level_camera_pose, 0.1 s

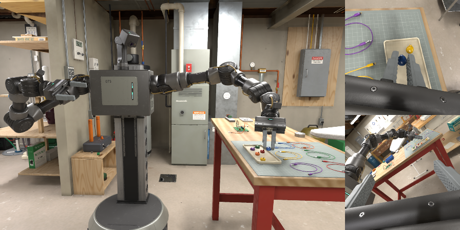R -410 44 923, 100 7 -4, -6 41 -91, 110. L 364 242 769, -28 71 -65, -92 0 39, 16. Camera 1144, 0 16 99, 100 0 0
R398511481600507496494541409110 L591560442472571435408500539016

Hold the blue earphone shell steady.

L590560443471571435408498539010
